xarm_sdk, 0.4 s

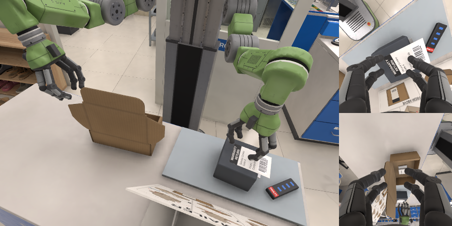R 555 -217 197, 0 41 -91, -100 0 0, 40, tips 18 -28 146, 18 28 146, -18 28 147, -18 -28 147. L 493 325 123, 0 -1 -100, 56 83 -1, 52, tips 18 34 146, 18 -34 146, -18 -34 147, -18 34 146. Base. Camera 915 212 573, -70 -21 -68, -34 94 6
right.set_servo_cartesian([555.5, -216.5, 197.4, 179.7, 24.1, -90.1])
right.set_gripper_position(270)
right.move_thumb(18.1, -28.2, 146.3)
right.move_index(18.4, 27.8, 146.2)
right.move_middle(-18.4, 27.8, 146.7)
right.move_ring(-18.4, -28.2, 146.8)
left.set_servo_cartesian([492.5, 325.3, 123.2, -179.5, 0.2, 146.2])
left.set_gripper_position(348)
left.move_thumb(18.1, 34.0, 146.2)
left.move_index(18.4, -33.7, 146.3)
left.move_middle(-18.4, -34.5, 146.6)
left.move_ring(-18.4, 33.9, 146.2)
base.move(0.0, 0.0, 0.0)

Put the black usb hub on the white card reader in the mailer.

right.set_servo_cartesian([555.8, -216.2, 197.3, 179.7, 24.1, -90.1])
right.move_thumb(18.1, -28.1, 146.2)
right.move_index(18.4, 27.9, 146.2)
right.move_middle(-18.4, 27.4, 146.6)
right.move_ring(-18.4, -28.1, 146.8)
left.set_servo_cartesian([507.0, 429.1, 122.6, -179.9, -0.1, 136.1])
left.move_thumb(18.1, 33.6, 146.3)
left.move_index(18.4, -34.4, 146.4)
left.move_middle(-18.4, -34.4, 146.2)
left.move_ring(-18.4, 34.0, 146.3)
base.move(0.0, 0.1, 0.0)
